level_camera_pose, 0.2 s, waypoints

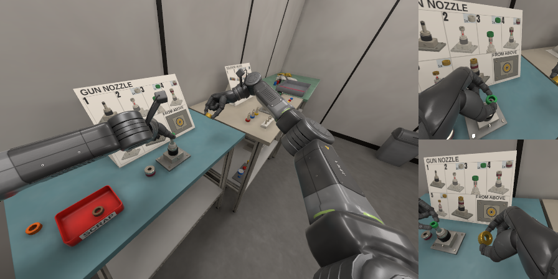R 23 279 567, -46 75 -49, -73 0 68, 15, tips 14 26 124, 15 66 125, 7 45 62, -10 43 56, -22 42 51. L -125 307 434, 50 71 49, 70 0 -72, 8, tips 16 -29 124, 16 -59 125, 6 -45 62, -11 -43 56, -22 -42 51. Base. Camera 436, 5 59 80, 100 -8 0
R506570392454575451427500568015t500500500i500500500m500500500r500500500l500500500 L469577358550571549570500428008t500500500i500500500m500500500r500500500l500500500 B500500500

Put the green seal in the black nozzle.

R506570392454575451427500568000t502514497i502486496m500499501l501500500 L469577358553572545565500424000t502484495i502515495l501500500
